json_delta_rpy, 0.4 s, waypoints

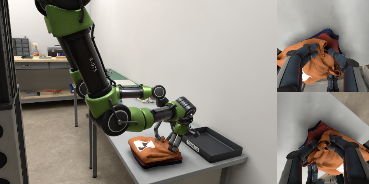R 566 -54 862, -17 10 -98, -82 -57 8, 24, tips 0 -22 145, 12 20 146, -12 19 146. L 566 52 864, -17 -10 -98, 82 -57 -8, 24, tips 0 22 146, 12 -21 146, -12 -19 146. Base. Camera 35 -779 1372, 40 88 -27, 91 -40 5

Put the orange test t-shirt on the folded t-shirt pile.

{"right": {"position": {"x": 22.5, "y": -3.3, "z": 0.4}, "rotation": {"roll": 0.1, "pitch": -5.1, "yaw": -0.3}, "grip": 0.30, "thumb": {"thumb_x": 0.0, "thumb_y": -2.6, "thumb_z": -0.5}, "index": {"index_x": 0.0, "index_y": 10.0, "index_z": 0.0}, "middle": {"middle_x": 0.0, "middle_y": 11.1, "middle_z": 1.0}}, "left": {"position": {"x": 21.4, "y": 3.5, "z": -0.6}, "rotation": {"roll": -0.1, "pitch": -5.2, "yaw": 0.5}, "grip": 0.31, "thumb": {"thumb_x": 0.0, "thumb_y": 2.7, "thumb_z": 0.2}, "index": {"index_x": 0.0, "index_y": -9.0, "index_z": 0.0}, "middle": {"middle_x": 0.0, "middle_y": -12.3, "middle_z": 0.9}}, "base": {"forward": -0.1, "left": 0.1, "turn_left": 0.0}}
